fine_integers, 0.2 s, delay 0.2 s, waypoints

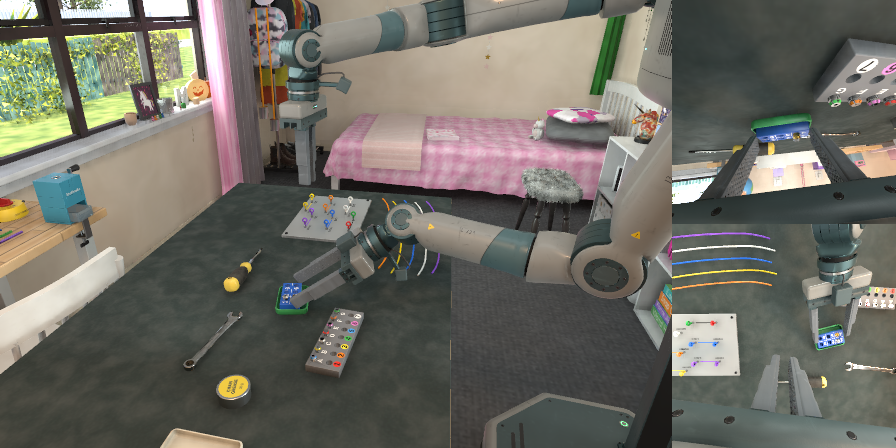R 731 20 231, 0 0 -100, 7 100 0, 14. L 705 154 36, 79 25 -56, -31 95 0, 79. Camera 385 883 552, 28 -86 -42, -95 -30 -1
73108,1970,23109,-1125,-31373,-14,1417,70454,15368,3606,-3379,21396,1772,7931

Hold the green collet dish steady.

73112,1990,23106,-994,-31319,-10,1417,70424,15403,2929,-3431,21436,1885,6501
